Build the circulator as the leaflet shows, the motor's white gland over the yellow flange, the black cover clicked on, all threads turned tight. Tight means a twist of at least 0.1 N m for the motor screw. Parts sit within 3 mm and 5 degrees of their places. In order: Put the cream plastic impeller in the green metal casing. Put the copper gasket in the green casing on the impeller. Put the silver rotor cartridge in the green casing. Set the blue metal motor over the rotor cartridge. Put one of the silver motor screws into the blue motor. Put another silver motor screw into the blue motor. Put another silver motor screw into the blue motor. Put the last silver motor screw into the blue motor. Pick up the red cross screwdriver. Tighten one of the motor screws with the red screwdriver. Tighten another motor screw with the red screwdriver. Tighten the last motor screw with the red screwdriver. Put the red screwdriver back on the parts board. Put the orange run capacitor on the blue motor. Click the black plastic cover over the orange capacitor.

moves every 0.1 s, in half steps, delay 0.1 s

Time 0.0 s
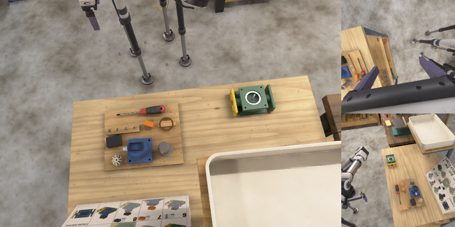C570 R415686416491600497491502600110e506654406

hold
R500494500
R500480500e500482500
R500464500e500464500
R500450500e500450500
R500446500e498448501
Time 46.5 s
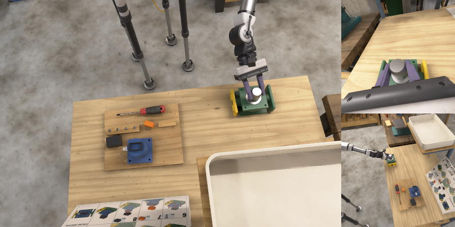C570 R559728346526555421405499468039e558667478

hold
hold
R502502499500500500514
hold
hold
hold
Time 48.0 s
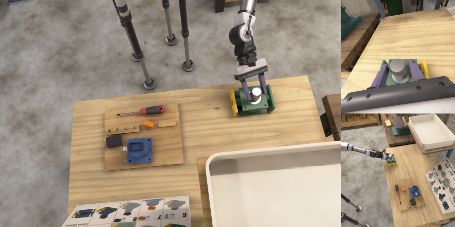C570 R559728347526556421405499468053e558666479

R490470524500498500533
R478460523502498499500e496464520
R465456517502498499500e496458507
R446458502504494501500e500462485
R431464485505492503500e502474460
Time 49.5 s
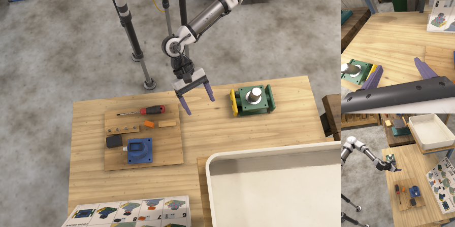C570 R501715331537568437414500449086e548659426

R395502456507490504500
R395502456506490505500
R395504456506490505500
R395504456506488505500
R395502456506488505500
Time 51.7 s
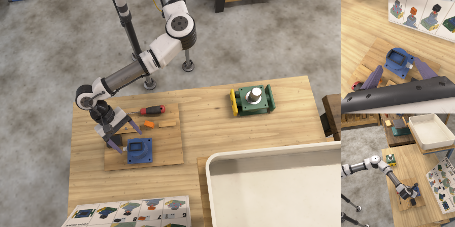C570 R443726305542579455427500431086e494671381

R525538478
R520534482
R513522488
R508514491
hold
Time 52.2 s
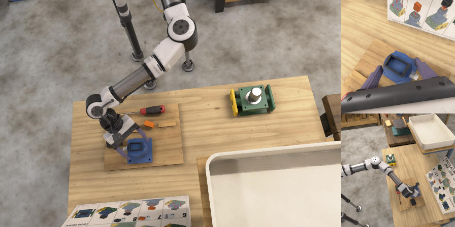C570 R447734301542579455427500431086e494674381

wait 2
R500500500500500500460
R500500500500500500460
R500500500500500500460
hold
R500500500500500500460
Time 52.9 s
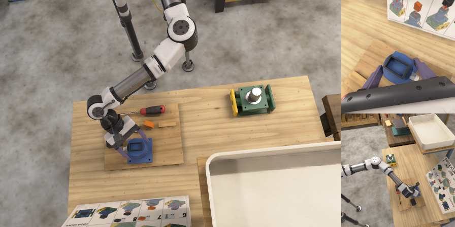C570 R447734301542579455427500431068e494674381

R500500500500500500460
R500500500500500500490
R500500500500500500490
R500500500500500500490
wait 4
R502498499
R501496498
R502490499
R504482501
R515470508
R528462517
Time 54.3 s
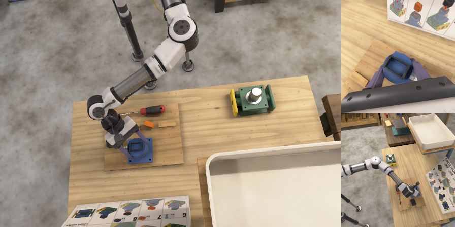C570 R448732301542579456427501431067e496673382

R547454530
R564454539
R581454549499498498500
R591456554
R594456555
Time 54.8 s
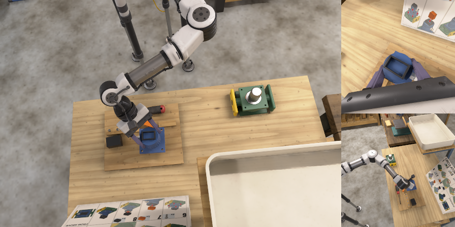C570 R466722311543579456428501431067e514667390

R594460555500498500500
R596464557
R598468556500498500500
R599470558
R597470558e569474584
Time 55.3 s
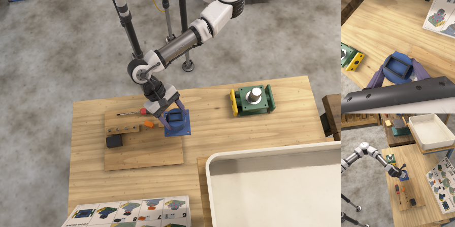C570 R490715325543579456428500430067e536663408

R597472558499498498500
R599472558499496498500
R599474558
R599478558
R597482558
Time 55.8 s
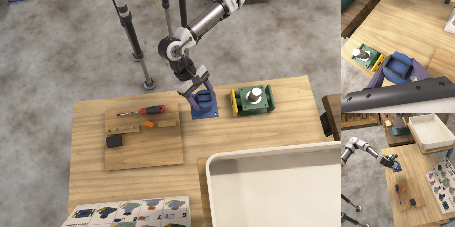C570 R515710339544579457429500429067e551659432

R597486558500498500500
R597488558
R596490557
R589492553499498498500
R575492546
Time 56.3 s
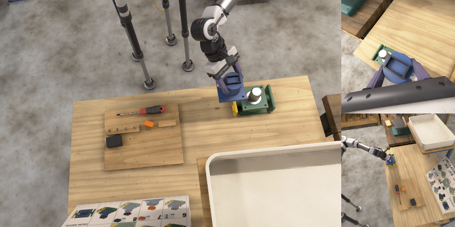C570 R540708353544579457430500428067e557659458

R554494534499498498500
R534494521
R516494510
hold
hold
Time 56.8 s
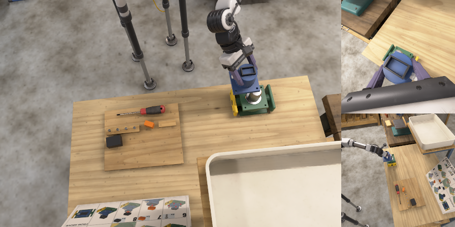C570 R548708358545579458431501428067e558659466

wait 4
R497492503
hold
hold
hold
R507494494
R515494487498500501500
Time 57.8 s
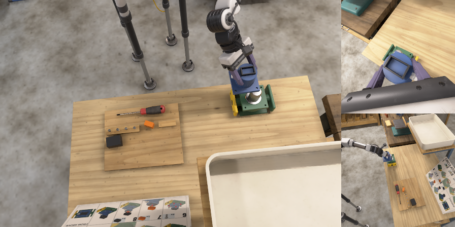C570 R549708357545579458431501428067e558659466

R528494475
R538494468
R540494465498502501500
R533496471e499502484
R520496482e500496492
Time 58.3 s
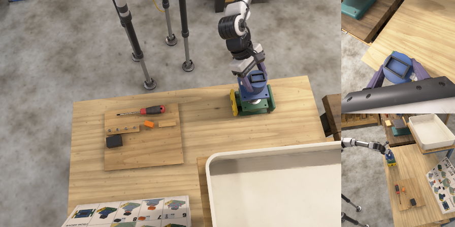C570 R557709349543579457430499428067e558661462

R510496491
hold
hold
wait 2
R499494502
R499496504499500498500
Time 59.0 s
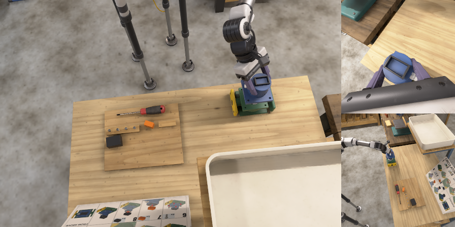C570 R559709348543579457430499428067e558661461

R499500504
R499504502
R498506501
R498506501
R499506502
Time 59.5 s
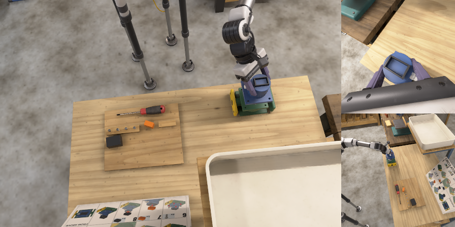C570 R559712348544579457430500428067e558662461

R499506502
R499504502
R499504502
R499506502
R499506502
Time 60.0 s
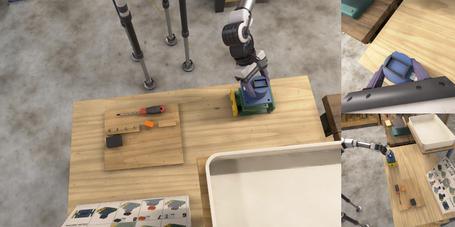C570 R559715348544579457430500428067e558664461

R499506502
R499504502
R497506503
R496506501
R498506501
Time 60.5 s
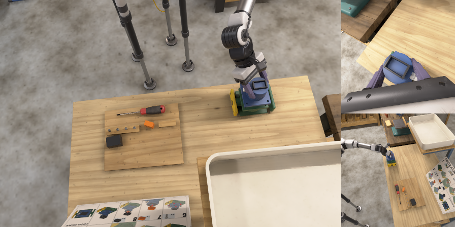C570 R559718348544579457430500428067e558665461

R499504502
R499504502
R499506502
R498506501
R499506502
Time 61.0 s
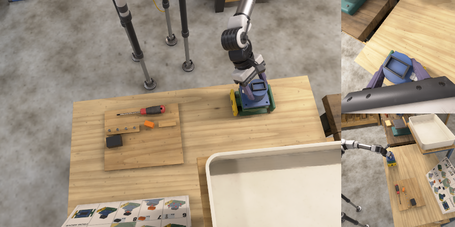C570 R559721348544579457430500428067e558667461

R499504502
R499504502
R498504501
R498506501
R499504502
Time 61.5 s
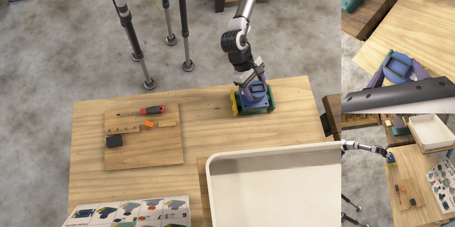C570 R559724348544579457430500428067e558669461

hold
R498494501
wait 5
R500494500
hold
R500494500
hold
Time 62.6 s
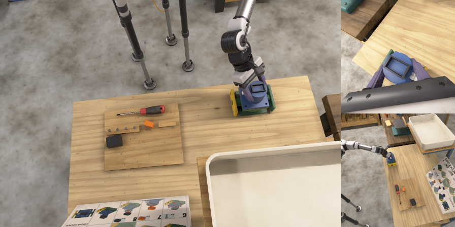C570 R559724348544579457430500428067e558669461

hold
R500500500500500500513
hold
hold
hold
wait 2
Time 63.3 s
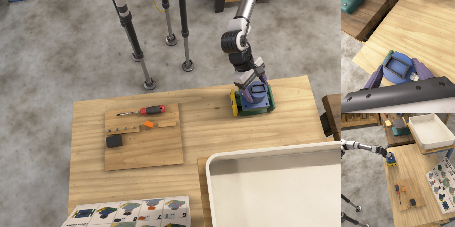C570 R559723348544578457430500428080e558669460

hold
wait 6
R502502499
hold
hold
hold
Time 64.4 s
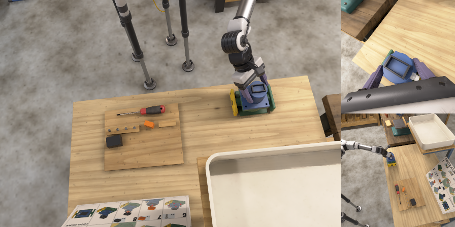C570 R559724348544579457430500428080e558669460

R499494502
R495486506
R491474511
R486464515
R476458516
R464456513502500501460
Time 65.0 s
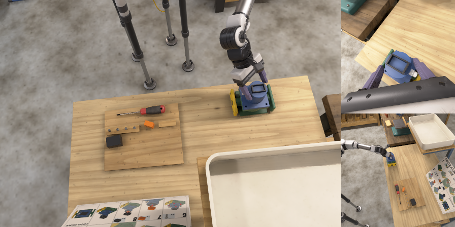C570 R557718350544579457430500428080e558665463

R447464504506500505460
R431474494507500508460
R411488483509500510500
R398498474512500511460
R390502468512500513469
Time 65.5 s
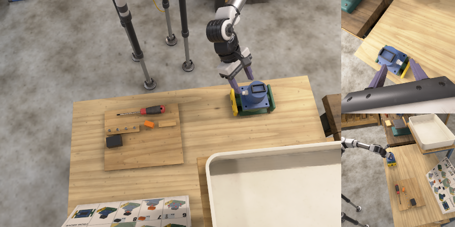C570 R540711350540583461430500428046e557661452

R388504469513500515500
R389508471515500514500
R389512471514500512500
R389516471512500513500
R389518471513502515500
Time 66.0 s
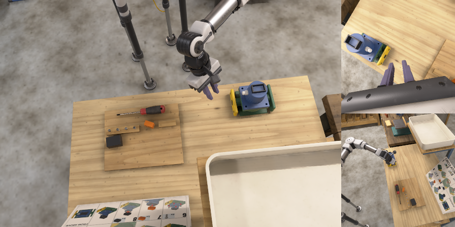C570 R512713342530591472430500428022e549662428

R389520471513502515500
R389520471512500513500
R389522471512500513500
R391522470512500513500
R391526472512500513500
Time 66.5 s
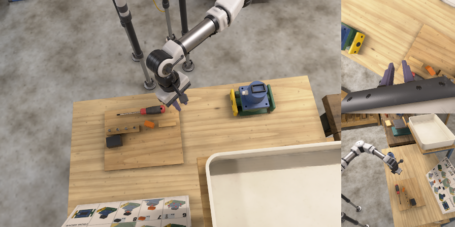C570 R483719335518597482430500429022e536665407

R391528472512500513500
R391532472513502515500
R394534474513502515500
R400536474510500514500
R407536476510500512500
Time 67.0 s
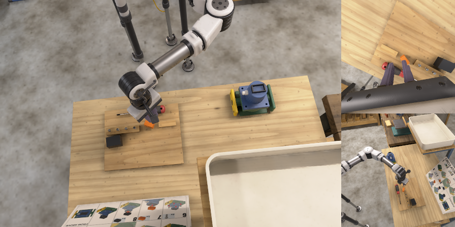C570 R456726328507600494429501429022e517672392

R425536481507500510500
R443532486506502507500
R468526491504500505500
R484518496
R496510499
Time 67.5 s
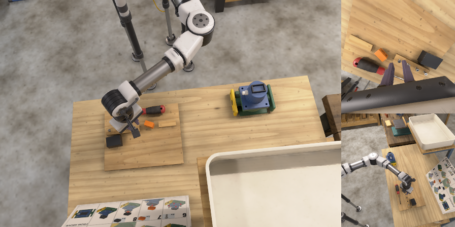C570 R441734324500600500429500429022e507676386

hold
R500500500
hold
hold
R500508500
R498516501
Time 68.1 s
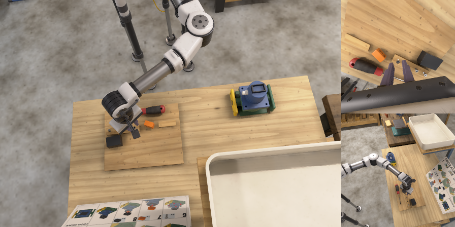C570 R441735324500600500429500429022e507677386

R499524502
R499526502
R501522502499502498500
R500514500
R498508501500500500500
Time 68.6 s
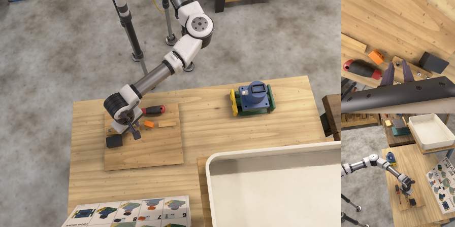C570 R440741325501600500429500430022e507679387

hold
R500500500
R502500499500500500478
hold
R500500500
